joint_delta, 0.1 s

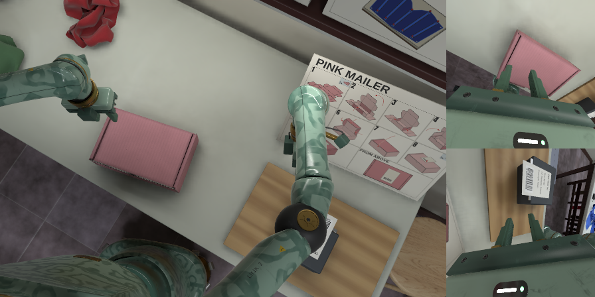R joints 70 41 -83 47 139 -146 -26, 418 -449 135, -63 -11 -77, -78 3 63, 32. L joints 85 18 -98 78 116 -89 -87, 486 55 163, -6 -9 -99, 11 -99 9, 36. Torso joints 451. Base. Camera 214 -305 1135, 24 5 -97, 17 -99 -1

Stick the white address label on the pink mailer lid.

R502497454482470464526500 L512496489479491474407500 B500500500
